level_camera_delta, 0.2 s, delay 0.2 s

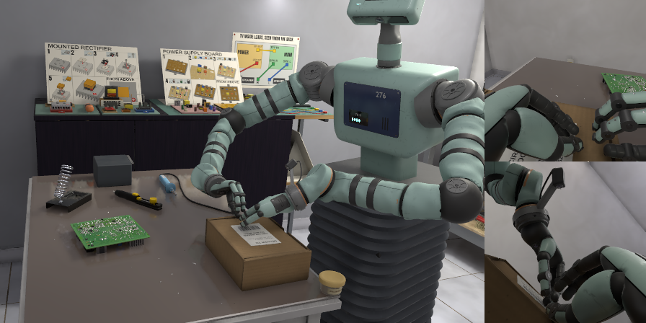R 22 424 1054, 33 57 -75, 24 -82 -52, 14, tips 13 27 104, 18 54 105, 3 54 105. L 40 426 1018, -62 64 45, 58 0 81, 5, tips 13 -32 105, 17 -48 106, 3 -51 106. Base. Camera 513, 2 27 96, 100 -7 0

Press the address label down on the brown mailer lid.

R499501500500500500506t500494501i500499500 L492504459500499499501t500501500m499499501 B500500500
